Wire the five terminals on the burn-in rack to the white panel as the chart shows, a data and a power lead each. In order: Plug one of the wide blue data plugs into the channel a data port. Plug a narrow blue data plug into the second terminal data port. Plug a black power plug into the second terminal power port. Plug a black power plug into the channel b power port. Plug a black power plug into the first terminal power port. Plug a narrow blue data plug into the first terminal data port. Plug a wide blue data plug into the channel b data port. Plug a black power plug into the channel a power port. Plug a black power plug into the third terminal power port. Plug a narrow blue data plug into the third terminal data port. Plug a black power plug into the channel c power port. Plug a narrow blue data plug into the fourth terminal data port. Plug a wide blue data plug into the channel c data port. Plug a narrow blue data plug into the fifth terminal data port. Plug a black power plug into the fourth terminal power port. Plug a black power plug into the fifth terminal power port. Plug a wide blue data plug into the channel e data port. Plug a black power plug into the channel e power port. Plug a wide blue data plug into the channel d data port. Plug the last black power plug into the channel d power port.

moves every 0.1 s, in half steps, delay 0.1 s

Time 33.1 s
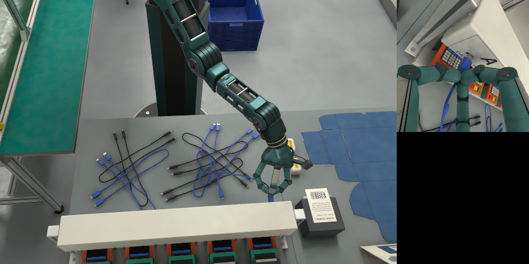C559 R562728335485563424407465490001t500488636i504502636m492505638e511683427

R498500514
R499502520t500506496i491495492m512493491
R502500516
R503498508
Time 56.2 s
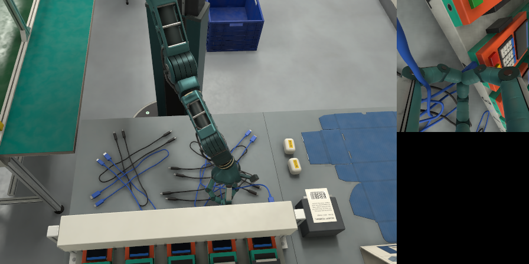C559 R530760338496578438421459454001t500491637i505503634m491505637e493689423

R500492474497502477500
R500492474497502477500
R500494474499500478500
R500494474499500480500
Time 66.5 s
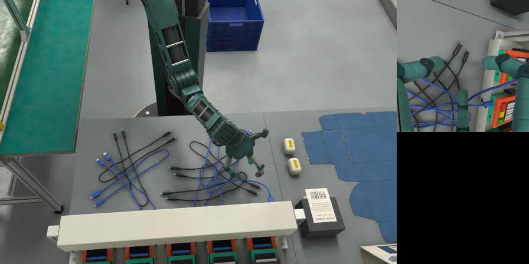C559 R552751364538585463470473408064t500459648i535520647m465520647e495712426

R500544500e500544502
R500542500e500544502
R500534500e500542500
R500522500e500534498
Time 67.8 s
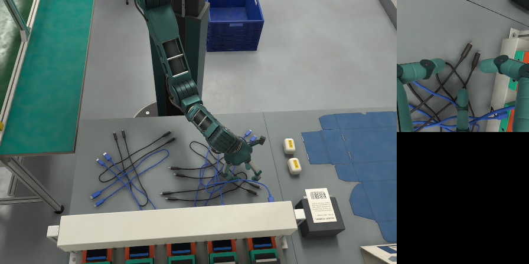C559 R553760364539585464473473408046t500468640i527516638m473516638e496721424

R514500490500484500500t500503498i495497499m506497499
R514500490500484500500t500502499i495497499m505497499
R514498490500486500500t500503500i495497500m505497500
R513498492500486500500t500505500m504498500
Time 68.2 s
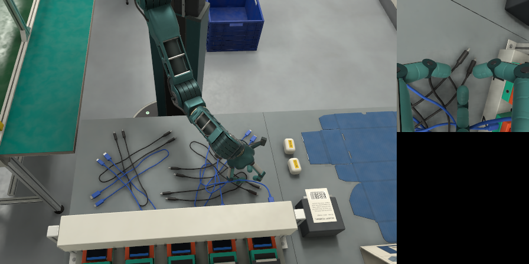C559 R556760362543585469484474405032t500473636i520512636m480511637e498716420

R514498490500484498500t500505500
R514500490500484498500t500504500
R511504492500486500500t500499499i499499499m501499499
R507522495t500501499i496498498m504497498
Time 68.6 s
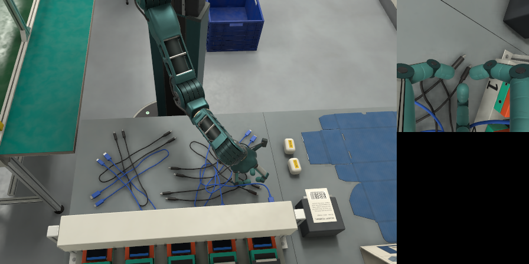C559 R559759360547585474494474404024t500479637i517510637m483510637e501711415

R502542498t500502500i499500500m501500500
R500548500t500503500i497499499m502499499
R500542500t500502501i502501501m498501501
R500530500
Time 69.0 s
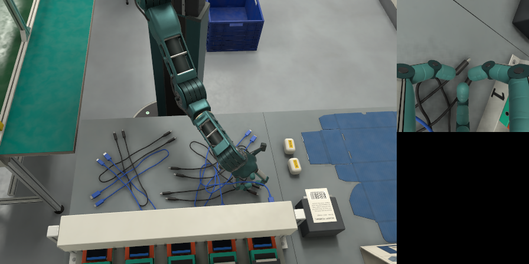C559 R560768359547585475497474404019t500480636i515508636m485508636e501710415

R500518500
R500510502500498500500m498501501
R502510502m497502502
hold
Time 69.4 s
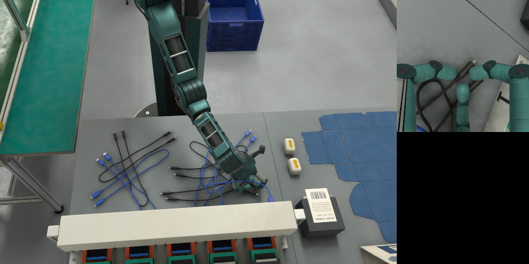C559 R560770359547585475497473404020t500481637i516509636m486508635e501709414

hold
Rt500501500i499499500m498501502
Rt500505500i496497500m502499502
Rt500505500
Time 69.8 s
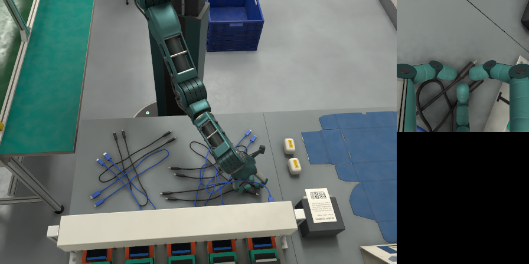C559 R560770359547585475497473404018t500482637i515509637m486508635e502709414

Rt500505500i496497500m503498501
Rt500505500i495497500m503498501
Rt500504500m503498501
Rt500504500i495497500m504498501
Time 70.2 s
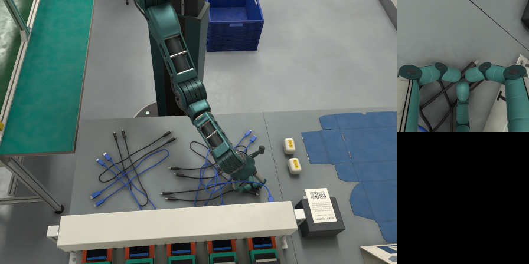C559 R559770359546585475497473404008t500489637i510506637m488507636e501709414

Rt500501499i498499499m501499499
Rt500504497i495497496m505497496
Rm505497496
Ri495497497m506497497
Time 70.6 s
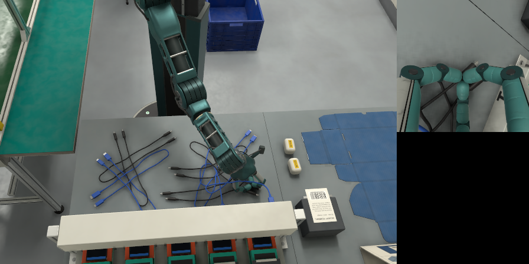C559 R559770359547585475497473404004t500490637i506504634m488507636e501709414

Rt500505497m506496497
Ri496498498m507496496
Rt500506496m508496495
Ri495497497m508495495
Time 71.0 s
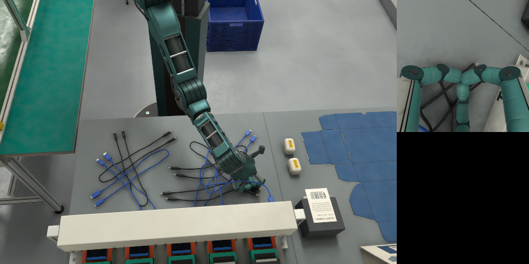C559 R559770359547585475497473404004t500490637i506503634m488507636e501709414

R503502505t500507495m509495494
R503494505i494497496m510494494
R504482503
R502470502500502498500t500507495
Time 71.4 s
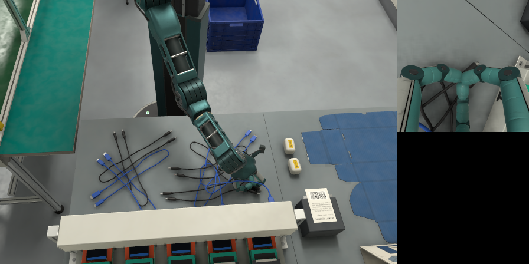C559 R560768359547585475498473404001t500490637i505503634m490506636e501710415

R501464508501508494500t500506496i496497497m507496495
R501460518501514490500
R500448530500520486500t500507496i495497497
R498436542499526482500t500507495i494497496m508495494
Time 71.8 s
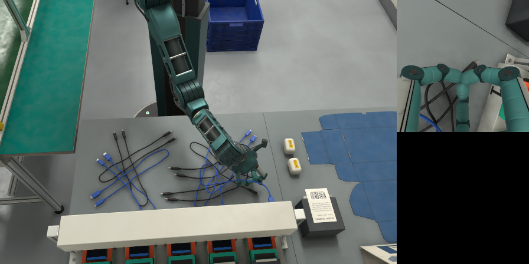C559 R560759363550582471486474404001t500490637i505503634m490506636e498717420

R495428550497528479500t500508494i493496495m509495493
R488422555495528479500t500509494i492496494m510494492
R476420553495528479500
R462424549495528481500
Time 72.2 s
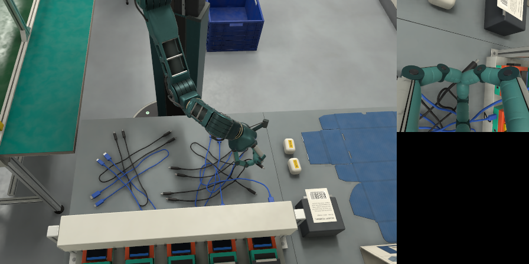C559 R557743373554573457463475411001t500490637i505503634m490506636e492729433

R446434537492532485500
R432448524494534487500
R422464511495534491500
R417478500497534495500
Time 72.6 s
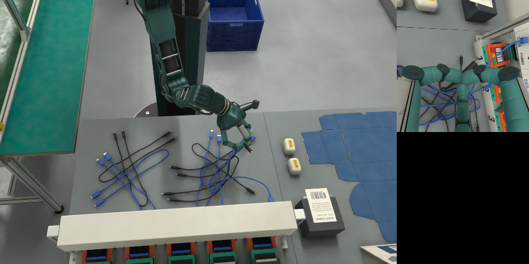C559 R543731379548566441440475424001t500490637i505503634m490506637e485735442

R415492487498536502500
R415506475501536504500
R421524462505534509500
R433540450508532511500t500508494i494496495m509495493
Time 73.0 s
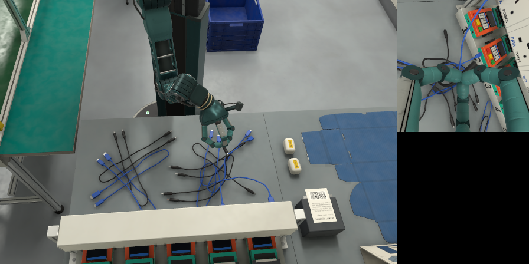C559 R527731375532566432425474439001t500490637i505503634m490506637e481737445

R454556441510526514500t500507495i495497496m508495494
R473568433512522514500
R490574430512518514500t500508494i494496495m509495493
R503574428510514514500t500509494i493496494m510494492
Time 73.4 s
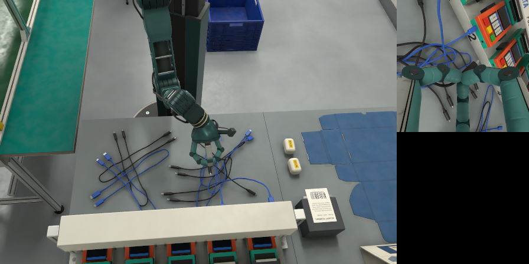C559 R517746360511575435417471452001t500490637i505503634m490506637e480736441

R508566430507508509500i492495494
R508554434503504505500
R506536444
R505520452
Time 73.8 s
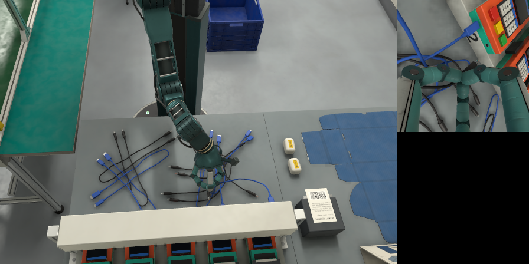C559 R518758347505578437416469455001t500490637i505503635m490506637e482732434

R504508470
Rt500508494i493496495m509495493
Rt500507495i494497496m508495494
Ri495497496m507496494
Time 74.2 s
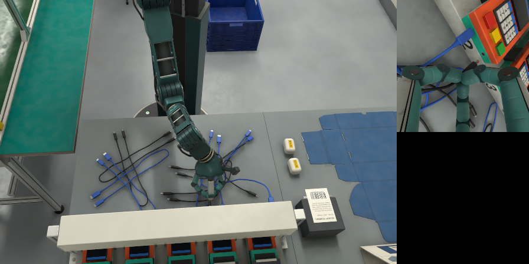C559 R519759343505578437416469455001t500490637i505503635m490506637e483730431

hold
R505496491500496500500
R511492481500492500500
R507494483
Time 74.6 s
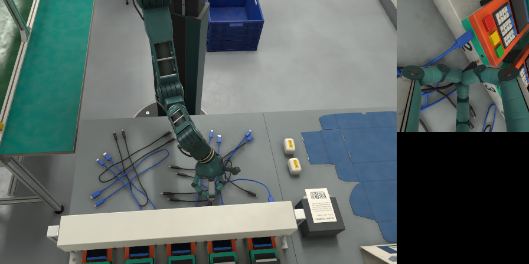C559 R520758341507578437418469453001t500490637i505503635m490506637e483729429

R499502492
R495506495
R495506495
R497504495
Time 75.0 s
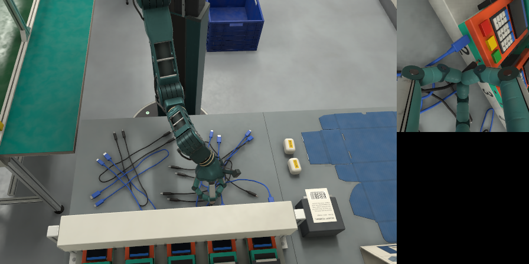C559 R519759340507578437418469452001t500490637i505503635m490506637e483728428

R497504495
R499502494
R501498494
R501496492i494497496m508495494
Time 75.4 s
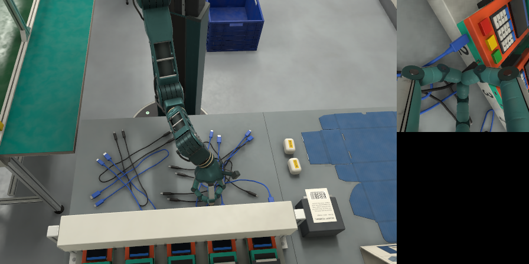C559 R519760339507578437418469452001t500490637i505503634m490506637e483728427

R501496490t500508494i493496495m509495493
R501498490t500509494i492496494m510494492
hold
hold
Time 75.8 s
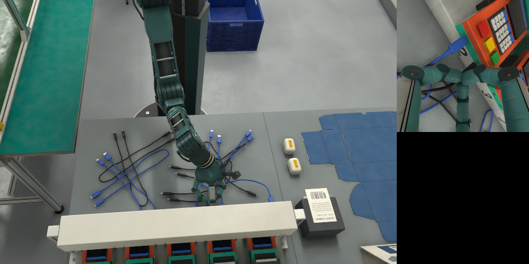C559 R520759338507578438418469452001t500490637i505503634m490506637e483727427

R498498490
R496498485
R495496479
R498498473
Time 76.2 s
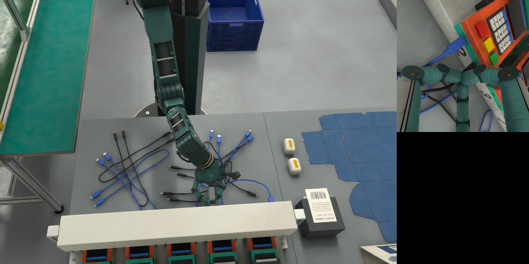C559 R519759338507578438418469451001t500490637i505503634m490506637e483726426

R500498474
R500498474t500510494
hold
R498498484
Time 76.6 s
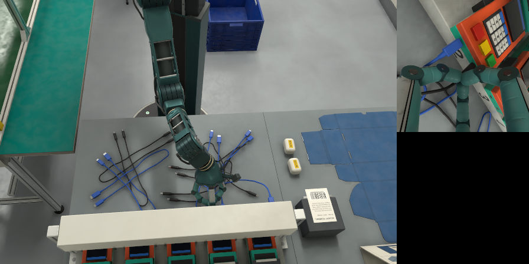C559 R519759336507578438418469451001t500490637i505503634m490506637e483725424

R499500490
R500500498
R499502504
R501502508
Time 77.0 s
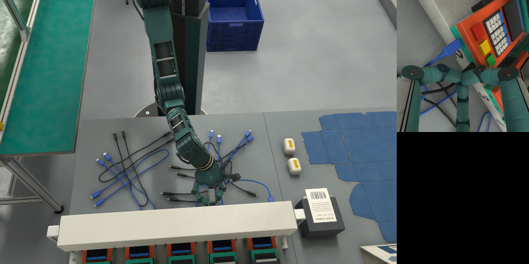C559 R519759336507577437418469452001t500490637i505503634m490506637e483726425

R501502508
R501502508t500509494i493496495
Rt500510493i492495494m511494491
hold
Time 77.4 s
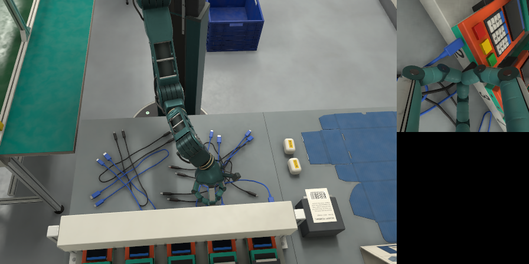C559 R519759337507577437418469452001t500491637i505503635m491505637e483727426

Rt500509493
R501500504t500504495i497498496m506497493
R501498504t500495499i506504500m497502498
R501494508t500488500i513508501m491505499
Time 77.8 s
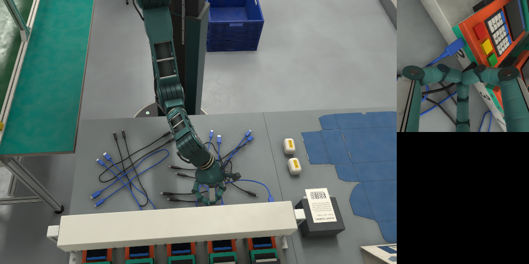C559 R520759337507577437418469452002t500490636i506503634m490506636e483727426

R500488514t500487502i513508503m490506501
R497476522t500491500
R497466524t500497499
R498476516t500500499m499501500
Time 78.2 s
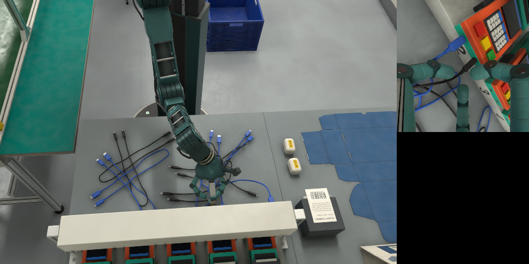C559 R519754341507577437418469452027t500477637i518510637m481511637e483728428

R499492506
hold
hold
R498480516t500501500i499499500m501499500
R497458536t500503499i496498498m504498498
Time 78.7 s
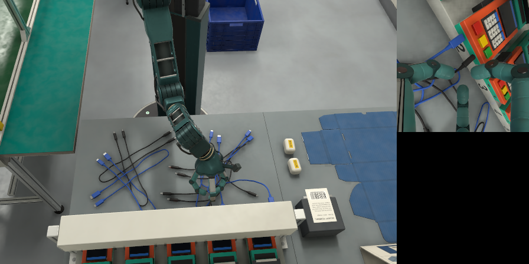C559 R519753342507578437418469452027t500478636i519511637m481511637e483728428

R496438554t500503500i498499500m502499500
R494426566498500500500t500502499i497499498m502499498
R494426568488496498500t500504498i494497497m505497497
R499436564479492495500t500500499i499499500m501499500
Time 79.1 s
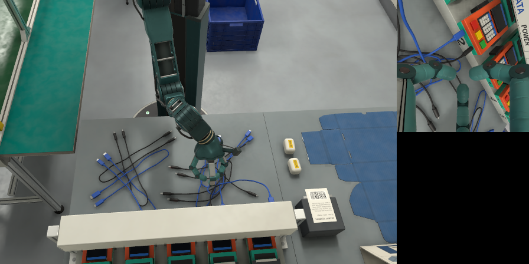C559 R518739354508576436418468452021t500481636i516509635m483510635e483731433

R508446566473486494500t500502499i496498499m504498499
R522458570472480496500t500498502i503502502m498501502
R540476571476472498500t500499502m498501502
R555492567484468502500
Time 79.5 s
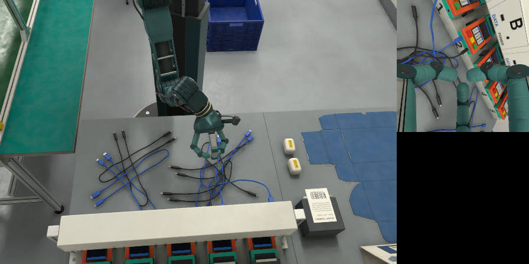C559 R522728369519562424423461449017t500482636i514508635m486508635e482737444

R564510560490464503500
R569522555495462505500
R570532545499464508500
R570542533503464510500
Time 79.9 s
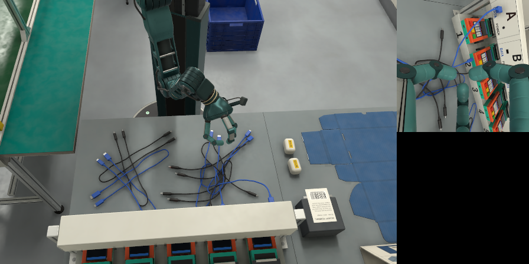C559 R536730381537557427440455434021t500481637i516509636m484509637e484739450

R564560505508468511500
R554574476516472514500
R536580449522482517500
R518578430526488518500
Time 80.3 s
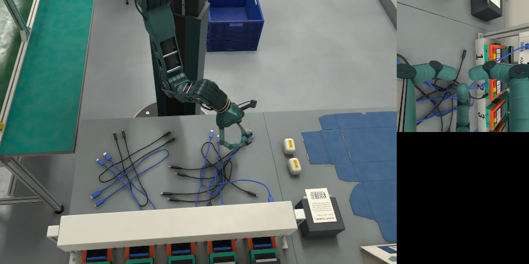C559 R549744381546567441461456419021t500481637i516509636m484509637e488735444

R508568430528492516500
R505554440526496514500
R502538458521498511500
R500524472517500509500
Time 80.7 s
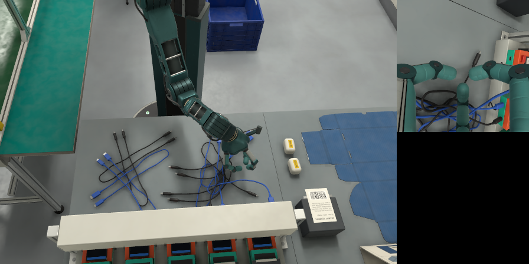C559 R551758367540581458469469410021t500481637i516509636m484509637e494726430

R500512486
hold
hold
hold
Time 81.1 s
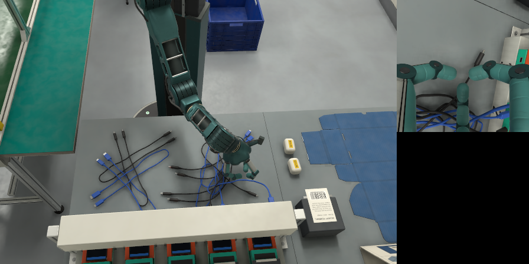C559 R551761365538585463470473409021t500481637i516509636m484509637e495724427

B501500501
B508500501
B519500500
B526500500
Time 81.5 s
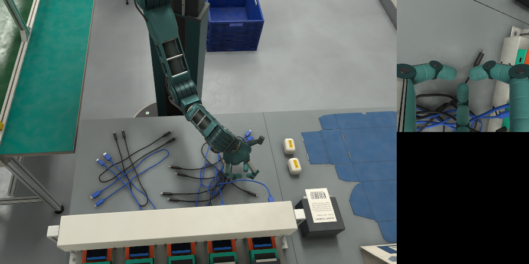C559 R551760364538585462470473409021t500481637i516509636m484509637e493724424

R497502493502500500500 B520500500
hold
hold
hold
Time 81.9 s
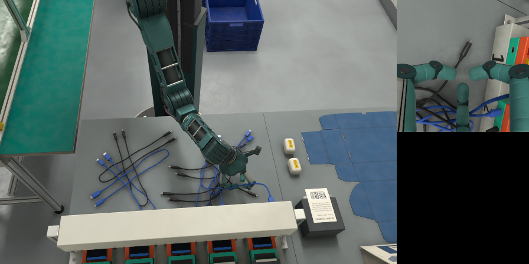C559 R548761355538585463470474408021t500481637i516509636m484509637e492724418

hold
R497504495
hold
hold
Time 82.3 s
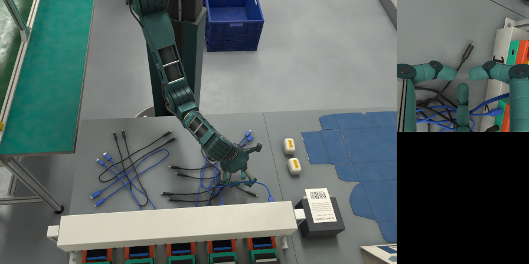C559 R548761357538585463470473408021t500481637i516509636m484509637e492724419

hold
hold
hold
hold
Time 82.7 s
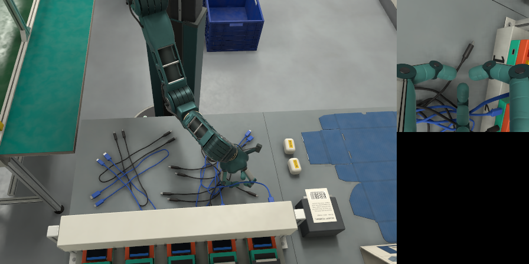C559 R548761357538585463470473408021t500481637i516509636m484509637e492724419

R505506495500490500500
R514510490500480500500
R516514484500472500500
R519514483500470500500
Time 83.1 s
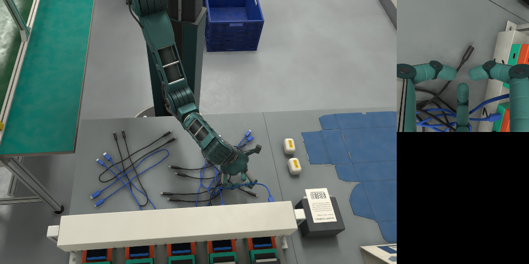C559 R550762356541585467479473406021t500481637i516509636m484509637e493720415

R519516483500470500500
R518518485500472500500
R514524488500482500500
R511526494
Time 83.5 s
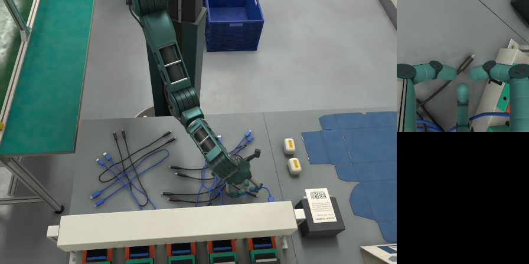C559 R554766352547585476499473404021t500481637i516509636m484509637e497711407

R507524497
R502518498
R500510498
hold
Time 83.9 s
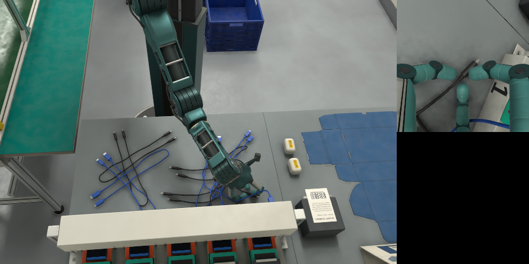C559 R555770352547585476500473404021t500481636i516509636m484509636e498709406

hold
Rm499501500
hold
R500500500
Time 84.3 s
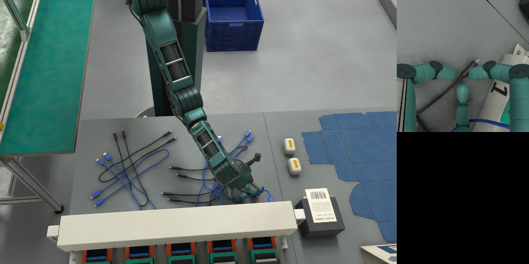C559 R555770352547585477500473404020t500481636i516509636m484509636e498709406

R500482500
R502470500m499501501
R500478500
hold
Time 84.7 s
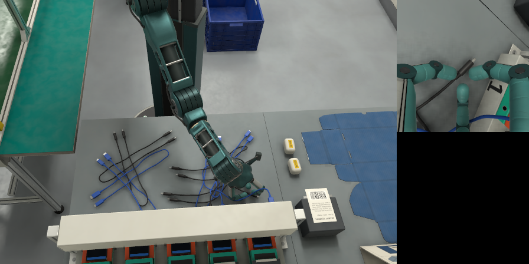C559 R556766351547585477500473404021t500481637i516509636m483510636e498710407

hold
Rm501500500
hold
hold
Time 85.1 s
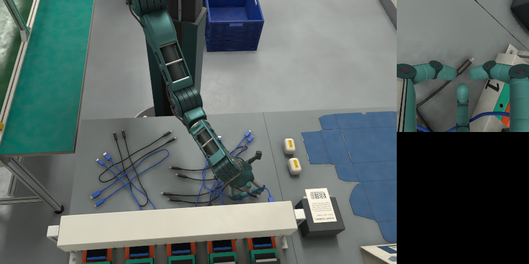C559 R556766352547585477500473404021t500481637i516509636m483510637e498710407

hold
hold
R500514498
R503526494
R503524494
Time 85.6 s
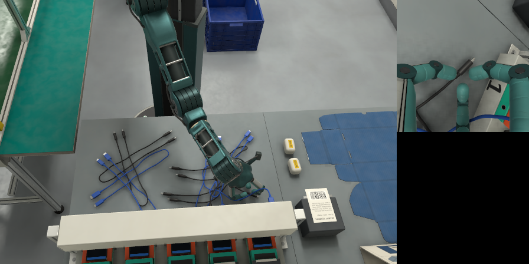C559 R556769351547585477500474404021t500481637i516509636m484509637e498709406

R503516496
hold
hold
R500508500t500502500i499499500m501499500
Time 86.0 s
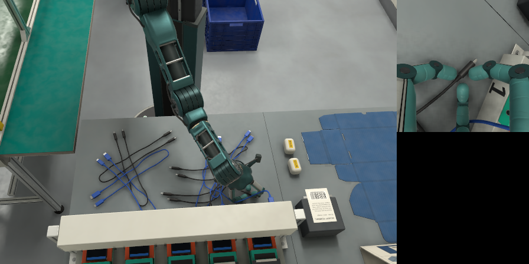C559 R556770351547585476500473404021t500481636i516509636m484509636e499707405

Rt500505500i496498500m504498500
hold
Rt500505500i496498500m504498500
Rt500504500i496498500m504498500
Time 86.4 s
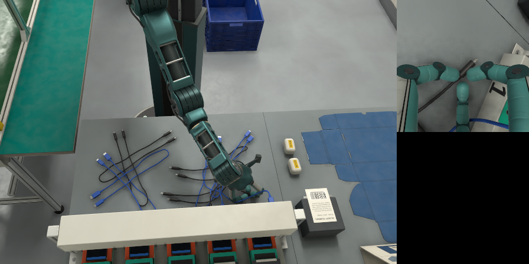C559 R556770350547585476500473404012t500486636i512507636m487507636e499707405

Rt500504500i496498500m504498500
Rt500504500i496498500m504498500
Rt500499500i501500500m504498500
R500506502t500502498i497498498m503498498
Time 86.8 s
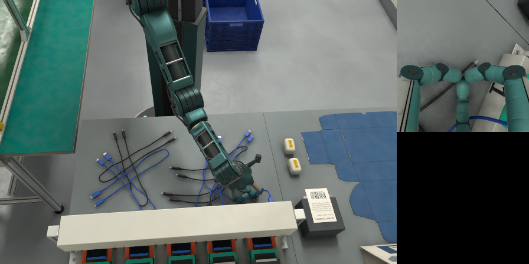C559 R556770351547585476500473404006t500489637i510506636m490506637e499707405

Rt500504497i495497497m505497496
Rm505497496
Rt500505497i495497497m506497495
Rt500506497i495497498
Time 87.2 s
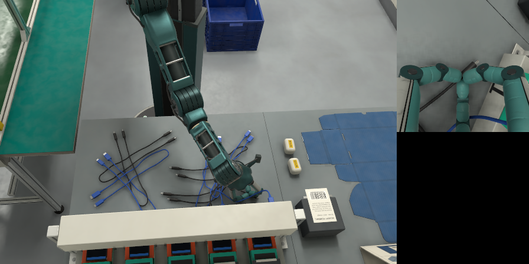C559 R556770350547585476500473404004t500489637i507504634m490505637e498708405

Rt500506496i496497498m507496494
Rt500506496i496498498m508496494
hold
R500500502t500507495i495497497m509495493
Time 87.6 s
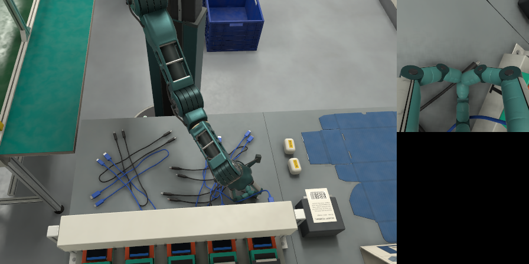C559 R556771350547585476500473404002t500490636i505503633m491505637e499708405

R499492504t500508494m510494492
R501480506t500508495
R501470510t500506496i497498498m508496494
R500466514503506496500
